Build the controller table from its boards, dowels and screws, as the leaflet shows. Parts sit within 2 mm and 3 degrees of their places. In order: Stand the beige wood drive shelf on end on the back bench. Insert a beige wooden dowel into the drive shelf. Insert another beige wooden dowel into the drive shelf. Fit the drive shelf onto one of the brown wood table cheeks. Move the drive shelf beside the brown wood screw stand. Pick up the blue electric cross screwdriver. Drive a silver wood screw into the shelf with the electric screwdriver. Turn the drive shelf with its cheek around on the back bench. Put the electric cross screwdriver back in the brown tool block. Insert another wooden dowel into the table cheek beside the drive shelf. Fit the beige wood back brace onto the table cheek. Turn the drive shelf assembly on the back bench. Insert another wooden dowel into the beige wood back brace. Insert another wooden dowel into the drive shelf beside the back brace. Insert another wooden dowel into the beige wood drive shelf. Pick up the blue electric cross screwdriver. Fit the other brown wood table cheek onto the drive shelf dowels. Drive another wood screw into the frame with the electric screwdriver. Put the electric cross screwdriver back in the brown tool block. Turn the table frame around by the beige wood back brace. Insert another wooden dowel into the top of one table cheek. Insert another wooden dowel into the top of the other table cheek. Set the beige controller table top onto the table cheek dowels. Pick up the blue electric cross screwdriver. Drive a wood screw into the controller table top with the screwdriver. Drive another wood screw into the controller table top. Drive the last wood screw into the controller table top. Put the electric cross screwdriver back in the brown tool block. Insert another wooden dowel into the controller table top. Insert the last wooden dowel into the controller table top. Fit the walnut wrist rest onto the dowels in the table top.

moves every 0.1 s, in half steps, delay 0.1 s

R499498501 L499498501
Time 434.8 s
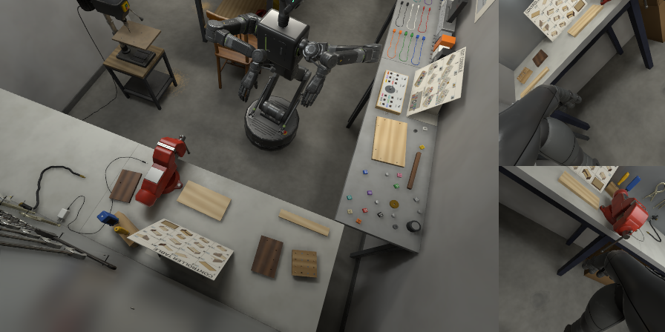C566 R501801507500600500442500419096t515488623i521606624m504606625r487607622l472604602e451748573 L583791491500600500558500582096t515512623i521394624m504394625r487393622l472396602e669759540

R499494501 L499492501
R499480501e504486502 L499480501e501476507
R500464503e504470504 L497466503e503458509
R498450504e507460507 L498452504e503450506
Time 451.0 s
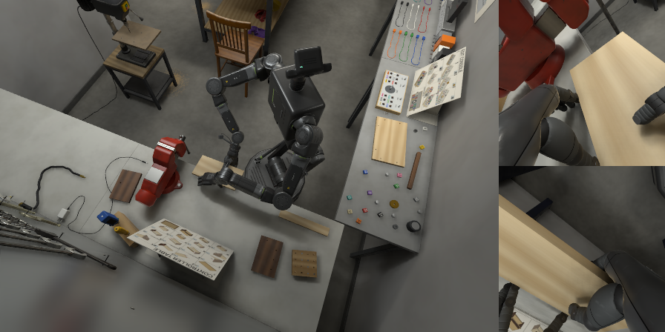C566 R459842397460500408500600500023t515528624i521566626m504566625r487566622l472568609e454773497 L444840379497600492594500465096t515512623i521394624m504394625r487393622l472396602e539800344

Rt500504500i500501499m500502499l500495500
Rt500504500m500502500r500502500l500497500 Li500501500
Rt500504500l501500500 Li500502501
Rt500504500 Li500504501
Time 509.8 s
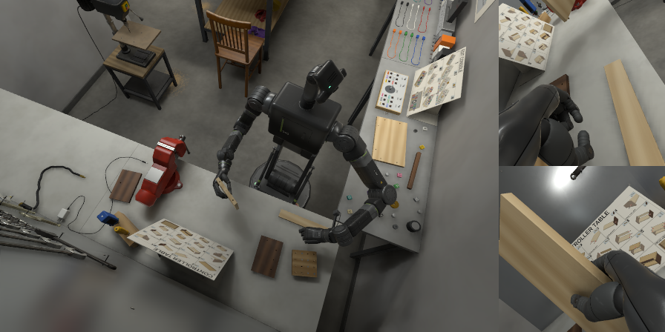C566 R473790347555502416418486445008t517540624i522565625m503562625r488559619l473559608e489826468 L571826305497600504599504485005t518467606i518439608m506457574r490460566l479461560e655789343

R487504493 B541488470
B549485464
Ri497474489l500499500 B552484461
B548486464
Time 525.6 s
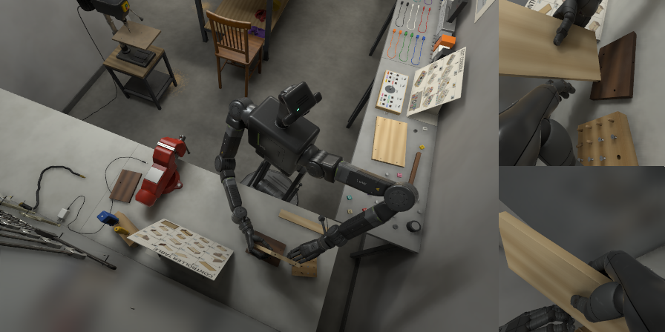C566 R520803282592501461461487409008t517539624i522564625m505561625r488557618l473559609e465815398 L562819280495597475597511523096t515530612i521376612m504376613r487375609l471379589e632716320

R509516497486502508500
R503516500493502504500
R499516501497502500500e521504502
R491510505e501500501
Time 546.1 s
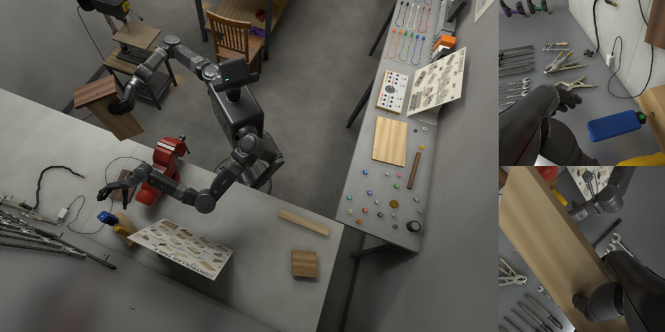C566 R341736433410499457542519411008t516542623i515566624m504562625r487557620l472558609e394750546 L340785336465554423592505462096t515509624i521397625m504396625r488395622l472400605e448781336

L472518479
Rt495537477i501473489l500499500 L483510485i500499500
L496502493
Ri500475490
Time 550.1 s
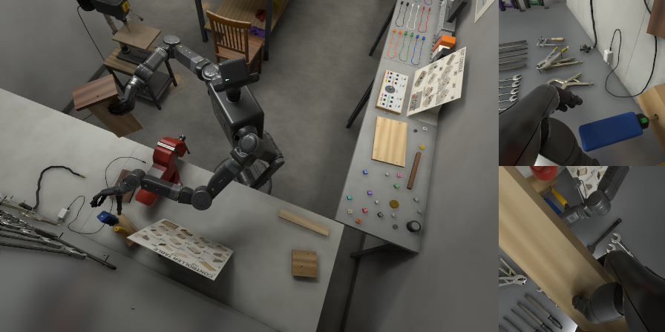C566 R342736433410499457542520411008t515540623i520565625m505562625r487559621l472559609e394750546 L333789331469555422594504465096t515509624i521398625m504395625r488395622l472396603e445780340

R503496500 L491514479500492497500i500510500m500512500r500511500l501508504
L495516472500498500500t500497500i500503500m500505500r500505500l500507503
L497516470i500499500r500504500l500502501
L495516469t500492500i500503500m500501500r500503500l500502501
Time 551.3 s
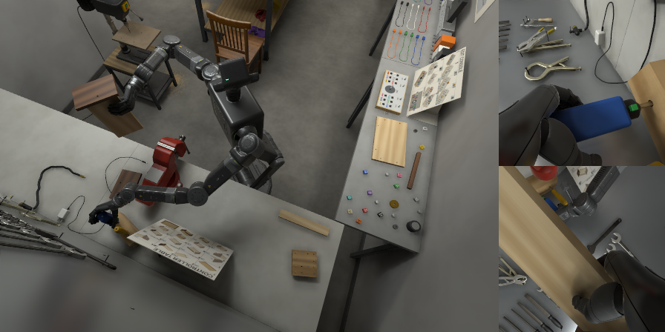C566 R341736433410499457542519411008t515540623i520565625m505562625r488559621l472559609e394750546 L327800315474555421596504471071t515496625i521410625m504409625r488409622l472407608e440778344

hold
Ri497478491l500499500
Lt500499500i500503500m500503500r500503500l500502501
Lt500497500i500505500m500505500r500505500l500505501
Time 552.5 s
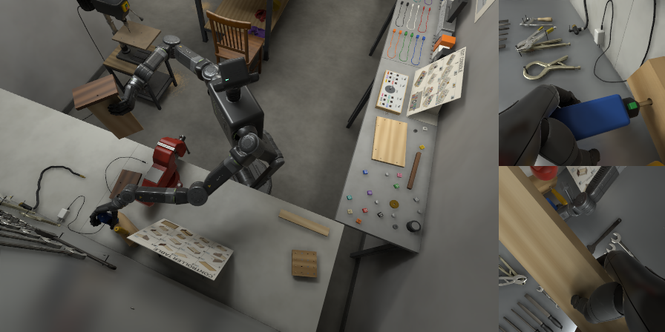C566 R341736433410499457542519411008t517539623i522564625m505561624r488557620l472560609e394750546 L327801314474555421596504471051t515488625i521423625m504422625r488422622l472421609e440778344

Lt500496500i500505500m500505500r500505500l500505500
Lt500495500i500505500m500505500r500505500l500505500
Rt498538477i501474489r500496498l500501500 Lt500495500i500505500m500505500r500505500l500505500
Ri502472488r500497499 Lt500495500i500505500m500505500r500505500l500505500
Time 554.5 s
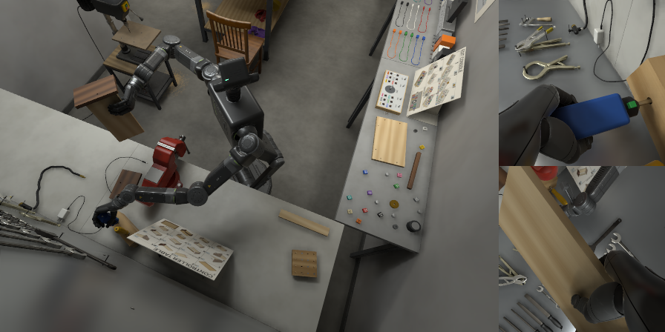C566 R341736433410499457542519411008t517540623i518565625m504561624r488556620l472559609e394750546 L327801314474555421596503471006t515466623i521437624m504452622r488445620l472442609e440778344

Lm500501500r500503499
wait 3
L503476500
L503454500
L503428500
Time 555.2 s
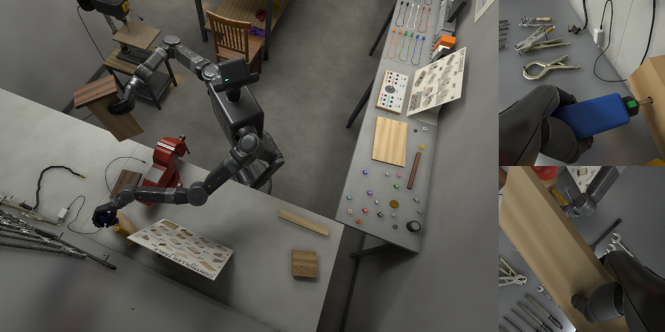C566 R341736433410499457542519411008t517540623i518565625m504561624r488556620l472559609e394750546 L327799314474555421596503471007t515466623i521437624m504452622r488445620l472442609e440778344

L504416502m500501500
L507412502501506501500
L513414502503516500500e509462472
L523426501504526499500e527470458
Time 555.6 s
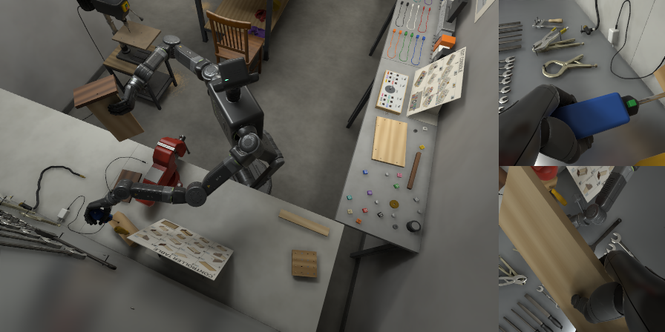C566 R341736433410499457542519411008t517540623i518565625m504561624r488556620l472559609e394750546 L327783315471555421594503467007t516466623i521437624m504451623r488445620l472442609e439772342

L531434498504534499500
Rt496538477r500498499l500501500 L541444494504538499500
L547448491504540502500
L555456489504540502500
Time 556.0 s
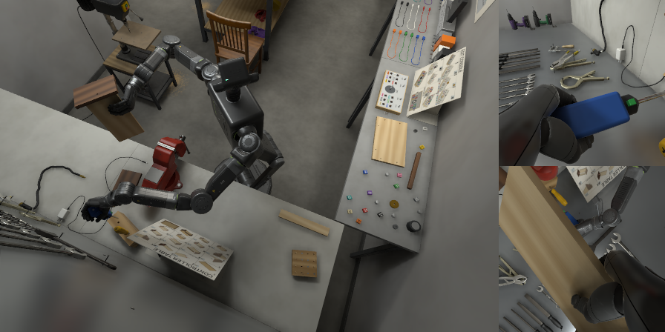C566 R341736433410499457542519411008t516540623i518565625m504561624r488556620l472559609e394750546 L332770315453556432584503445007t516466623i521437624m504451623r488446620l472442609e446767332

L564462486503538500500
Ri502473489l500499500 L575466484503538500500t501474489i500514496m501501500
L582470485503538500500
L590470484501540501500
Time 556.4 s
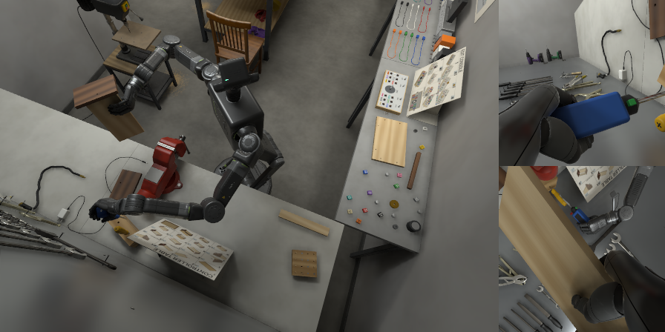C566 R341736433410499457542520411008t516540623i516565625m504561624r488556620l472559609e394750546 L345763313436557448566505425007t516466623i521437624m504451623r488446620l472442609e459766322

Ri504472488 L598472484501540501500
L602474483501540501500
L607476484500540500500
Ri499476490l500501500 L608476486499540501500
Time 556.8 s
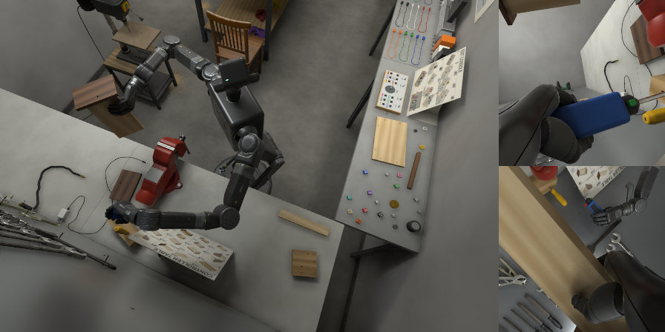C566 R342736433410499457542520411008t515539623i522564625m504562625r488559621l472559609e394750546 L364758311423555469541506409007t516466623i521437624m505451623r488446620l472442609e473767315

Ri498480492 L606478487499538501500
L599478486500536500500t500474489
L589480487500534500500
L570484489500528500500
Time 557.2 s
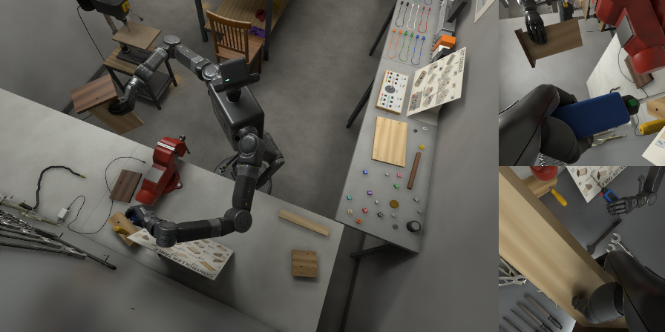C566 R342736433410499457542520411008t515539624i523563625m504562625r488560621l472560609e394750546 L385753310416554489516505401007t516466623i521437624m505451623r488446620l472442609e486767311

L548490493499520499500e517488495
L524494496499510499500
L510496499
hold
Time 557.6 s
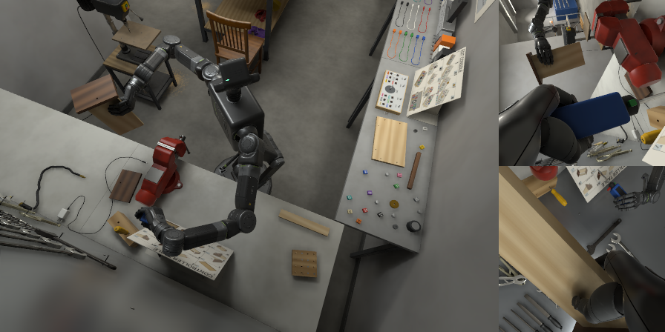C566 R342736433410499457542520411008t515539624i523563625m504562625r488560621l472560609e394750546 L393752309415553499504504400007t516466623i521437624m505451623r488446620l472442609e490766310

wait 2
Rt499539476r501493497l500499500
hold
L504496504
L503496506
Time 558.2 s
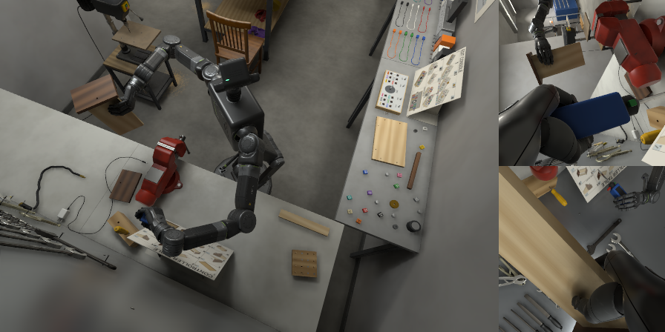C566 R342736433410499457542520411008t515539624i523563625m504562625r488560621l472559609e394750546 L393752308415553499504504400007t516466623i521437624m505451623r488446620l472442609e490766310

hold
Lt499475490m499501500
hold
hold
Rt500539476i497479491 B498501502
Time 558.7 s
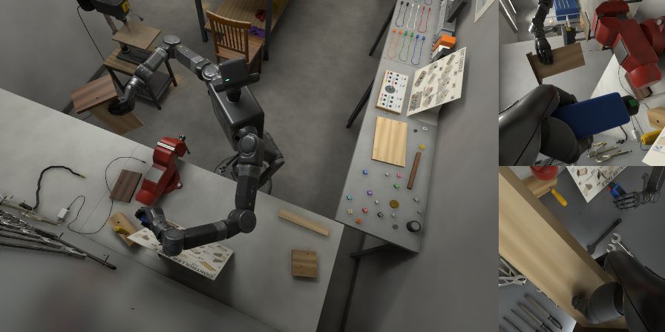C566 R342736433410499457542520411008t515539624i523563625m504562625r489560621l472559609e394750546 L393752309415553499504504400007t516466623i521437624m504451624r488445620l472442609e490766310

B493506509
B485513518
B477519528
Rt500538477i499476490r500495498l500501500 B469525536
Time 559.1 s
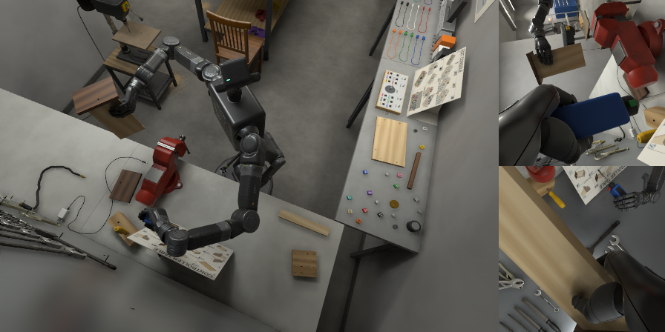C566 R344737429411499454545519413008t515540623i521564625m504562625r489559620l472559609e396750543 L398752306416554496506504400007t515466623i521437624m504450624r488445620l472442609e498766309

B462530544
B458534550
B453538556
Rl500499500 B449540560
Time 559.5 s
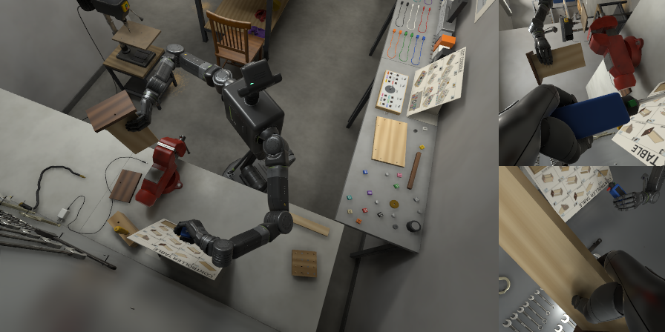C566 R369736407418499443555520419008t515540623i520564625m504561625r488559620l472560609e403750527 L438752292417553486519504402007t515466623i521437624m504450624r488445620l472442609e535766309

B447540562
B446541563
B448541561
B451539558
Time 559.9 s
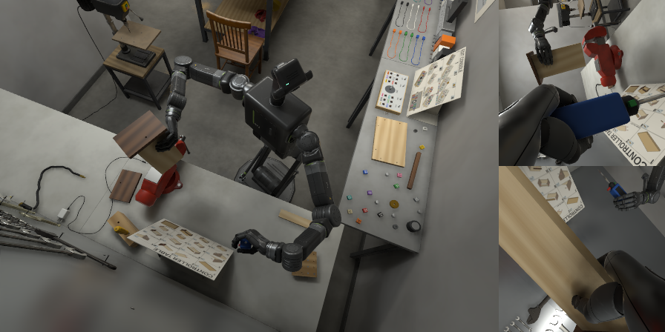C566 R405736381430499429569520431008t515540623i520564625m504561625r488559620l472559609e417750506 L495752281421553471537504407007t515466623i521437624m504450624r488445620l472442609e587766316

B453537555
B457533550
B464528542
B471523535
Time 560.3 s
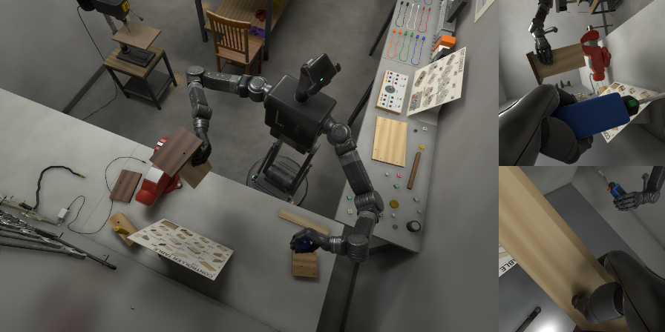C566 R442736364442499418580520443008t515540623i520564625m504561625r488559620l472559609e432750490 L547752281427553458552504415007t515466623i521437624m504450624r488445620l472442609e631766330

B479517526
B486512517
B494505507
L494498497501500499500
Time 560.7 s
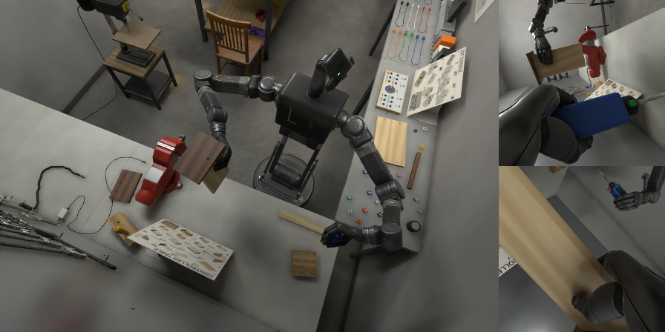C566 R462736359449499414584520450008t515540623i520564625m504561625r488559620l472559609e441750483 L573752285430553452559504419007t515466623i521437624m504450624r488445620l472442609e652766340

hold
hold
Lt499475490i499515495
hold
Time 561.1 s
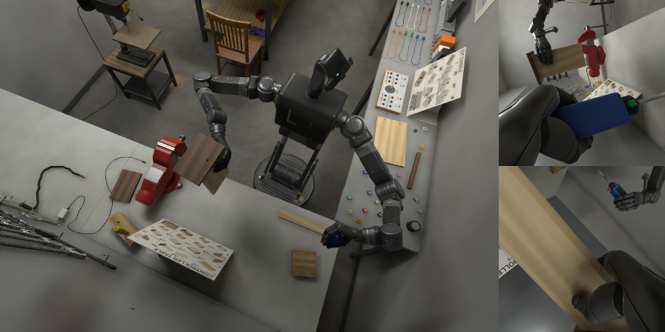C566 R460736358449499414585519450008t515540623i520564625m504561625r488559620l472559609e441750482 L572752285431554452559504419007t515466623i521437624m504450624r488445620l472442609e653766340

hold
hold
hold
hold
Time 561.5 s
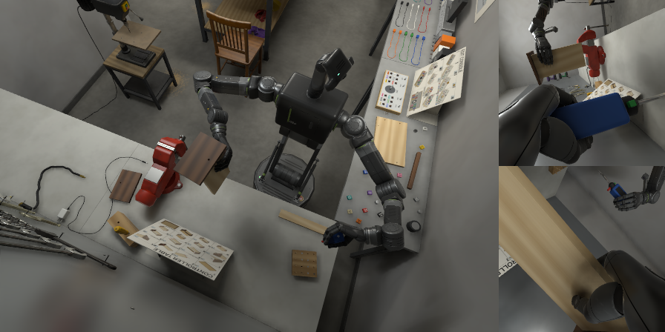C566 R462736359450499414585520450008t515540623i520564625m504561625r488559620l472559609e441750482 L573752285431553452559504420007t515466623i521437623m504450624r488445620l472442609e653766341

hold
R516504493500496500500
R532512478499492501500
R552524459500488503500m501486492l500501500
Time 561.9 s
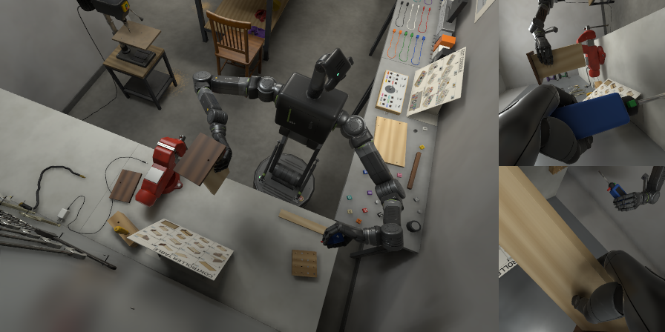C566 R462737358450499413585520451008t515540623i520564625m504561625r488559620l472559609e441750481 L573752285431554452559504420007t515466623i521437623m504450624r488445620l472442609e653766341

R565534444500486503500
R575542437500484503500
R577542436499484501500
R578540437499484501500
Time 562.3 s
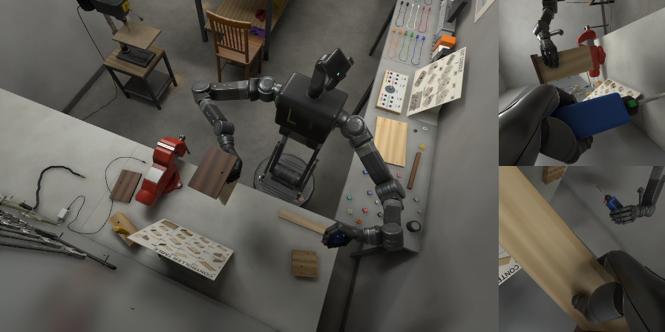C566 R475744346459498409589521460008t516540623i520564625m504561624r488559620l472560609e440755467 L573752285431554452559504420007t515466623i521437623m504450624r488445620l472442609e653766341

R577540436499484501500m500486493l500499500
R578542434499484501500
R577542433499484501500
R577538433499484501500
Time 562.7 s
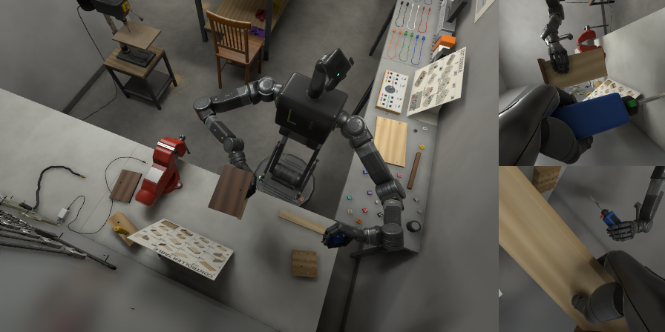C566 R492754332470498405593521470008t515540623i520564625m503561624r488559620l472559609e444763449 L573752285431554452559504420007t515466623i521437623m504450624r488445620l472442609e653766341

R575536434499484501500
R575536434497486500500
R577536433497486500500
R575536434497486500500
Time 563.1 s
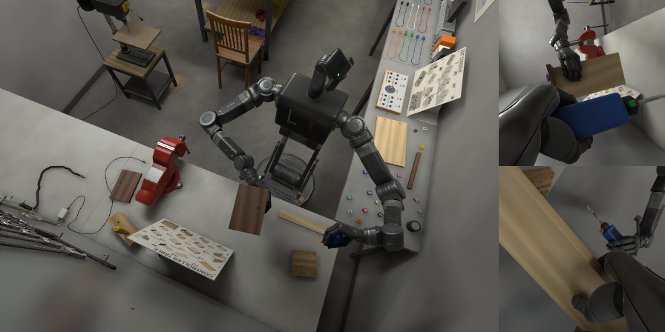C566 R508763316480497402596521480008t515540623i520565625m503561624r488558620l472559609e452768432 L573752285431554452559504420007t515466623i521437623m504450624r488445620l472442609e653766341

R577536433496484501500
R577540433496484501500
R574544435494484500500
R565554444494486500500
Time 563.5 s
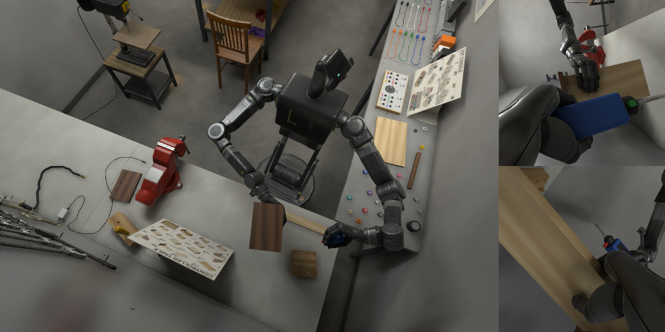C566 R525771301491495401597521490008t515540623i520565625m503561624r488558620l472559609e463769416 L573752285431554452559504420007t515466623i521437623m504450624r488445620l472442609e653766341

R552556456494486500500
R536550471496488501500
R519536485496492501500
R507518496
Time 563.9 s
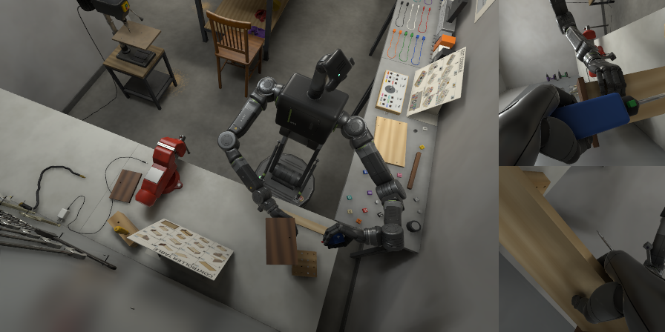C566 R538784291501491400598521499008t516540623i520565625m503561624r488558620l472559609e474769406 L573752284431554452559504420007t515466623i521437623m504450624r488445620l472442609e653766341

Rt499538478m502487494l500501500
hold
hold
hold
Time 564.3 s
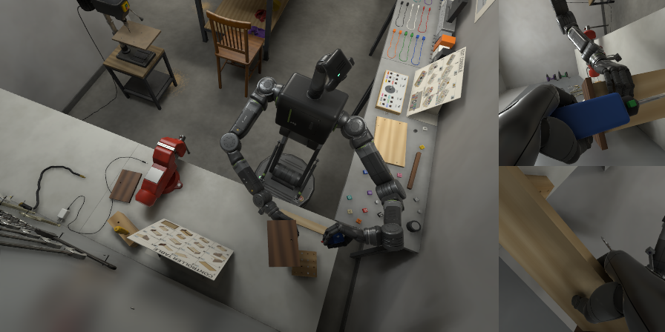C566 R539787290502490401598521500008t516540623i520565625m504561624r488558620l472560609e476770405 L573752285431554452559504420007t515466623i521437623m504450624r488445620l472442609e653766341

hold
Rm501486493l500499500
R494494506
hold
hold
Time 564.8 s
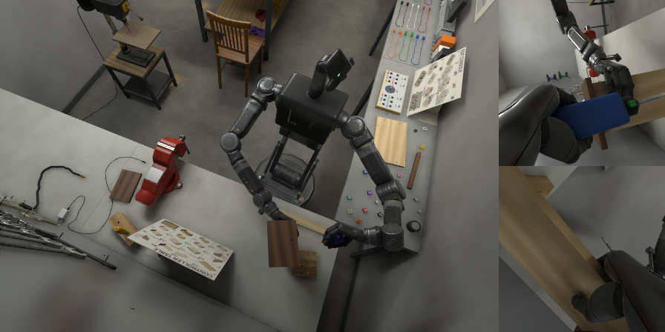C566 R538786290502490400598521500008t516540623i520564625m504561624r488558620l472559609e476769405 L573752285431554452559504420007t515466623i521437623m504450624r488445620l472442609e653766341

hold
hold
R501510504
R503526503500500500500
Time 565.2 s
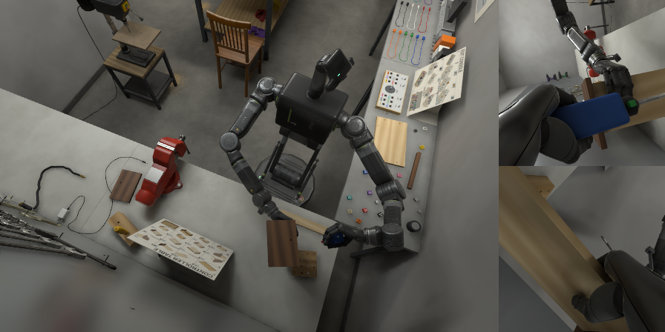C566 R538787290502490400598521500008t516540624i520564625m504561624r488558620l473559609e476769405 L573752285431554452559504420007t515466623i521437623m504450624r488445620l472442609e653766341

R504532504
R503528503500502500500
R501522504
R501516504
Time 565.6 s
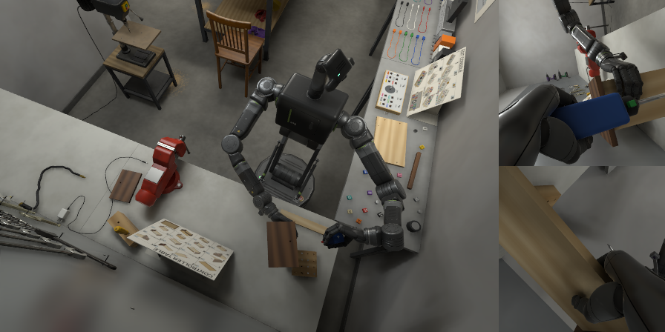C566 R539794290501491400598521499008t516540624i520564625m504561624r488558620l473559609e478774405 L573752285431554452559504420007t515466623i521437623m504450624r488445620l472442609e653766341

R501510504
R498510504
hold
R498506504501500501500
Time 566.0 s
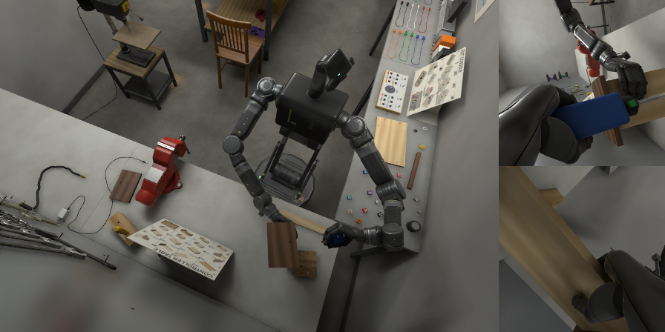C566 R539796290501490400598521499008t515539624i520564625m504561624r488558620l473559609e479776405 L573752285431553452559504420007t515466623i521437623m504450624r488445620l472442609e653766341

hold
hold
hold
L489510500500500500500t498480493i500511497m501500500
L479528495501500501500t498483494i500510497m500499500
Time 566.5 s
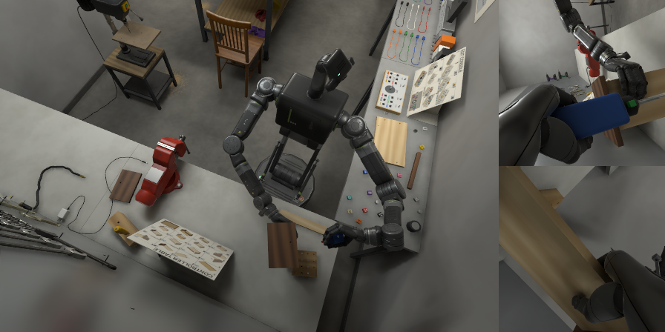C566 R539796289502491400598521500008t515539624i520564625m504561624r488558620l473559609e479776405 L573752285431554452559504420007t515466623i521437623m504450624r488445620l472442609e653766341

L468556492t497485495i500509498
L462576489500500500500t497486496i500508498r500502499
L458590488t497487496i500507498r500501500
L462594486t498488497i500507499m500499501
